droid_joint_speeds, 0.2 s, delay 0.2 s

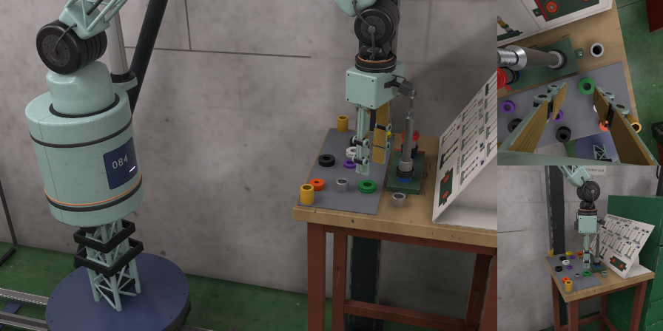R joints -9 44 97 1 39 20, 839 131 939, 0 1 -100, -20 -98 -1, 59. Torso joints 144. Base. Camera 1267 -1086 1653, -47 73 -49, 86 51 -5

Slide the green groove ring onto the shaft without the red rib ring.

[0.01, 0.00, 0.01, 0.00, -0.01, -0.01, 0.66, 0.000, 0.000, 0.000, 0.00]
